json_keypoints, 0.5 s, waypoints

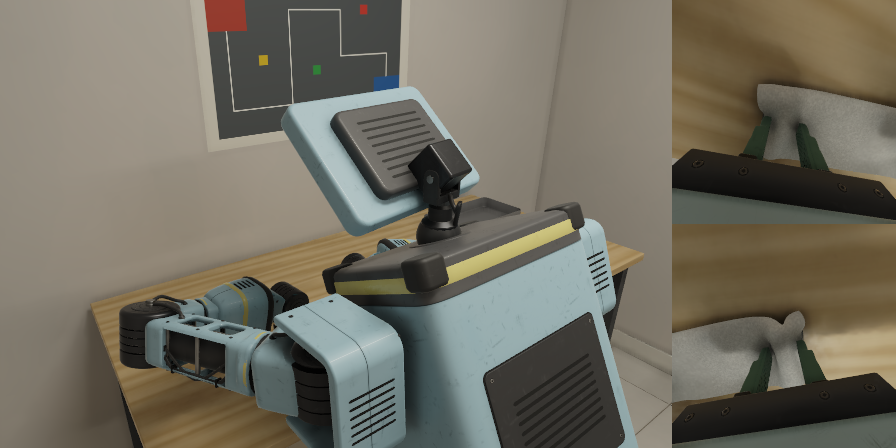R 439 -87 22, 1 0 -100, 10 -99 0, 36. L 418 116 21, -1 -1 -100, 9 -100 0, 36. Base. Camera -377 532 779, 76 -52 -39, -57 -82 -2
{"right": {"points": [438.2, -87.6, 141.8, 436.3, -59.7, 21.8, 442.1, -115.1, 21.8]}, "left": {"points": [418.3, 116.1, 141.2, 420.2, 87.7, 21.3, 414.9, 143.4, 21.1]}, "base": [0.0, 0.0, 0.000]}

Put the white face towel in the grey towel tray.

{"right": {"points": [438.2, -81.8, 138.2, 436.4, -59.2, 18.2, 441.2, -104.9, 18.3]}, "left": {"points": [419.4, 111.1, 137.8, 420.3, 87.9, 17.9, 416.1, 132.8, 17.7]}, "base": [0.1, 0.0, 0.000]}
